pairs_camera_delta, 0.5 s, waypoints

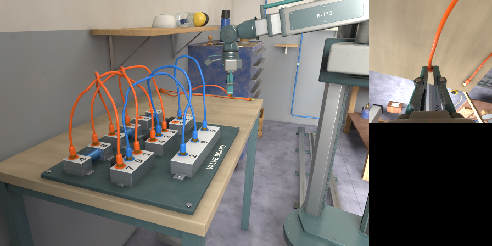R 190 -138 1176, 4 94 34, 2 -34 94, 12. Base. Camera 355, 0 -94 -34

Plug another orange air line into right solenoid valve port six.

position x=-112 y=+25 z=-26 rotation rx=-3.9 ry=-25.8 rz=+26.6 grip=-12 | base forward=+0 left=+0 turn_left=+0.0
